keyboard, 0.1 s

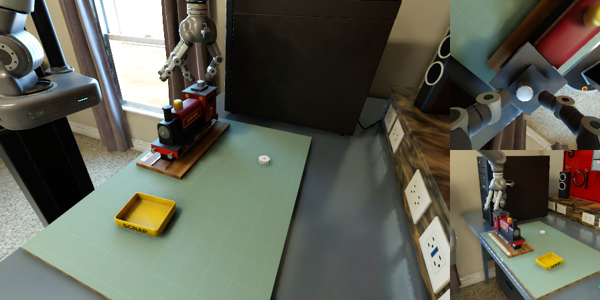R -79 229 796, 0 100 0, -95 0 -30, 35, tips 0 -31 176, 30 122 159, 0 28 178, -30 122 159. Base. Camera 456, 1 55 83, 100 -2 0

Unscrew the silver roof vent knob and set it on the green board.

> f5
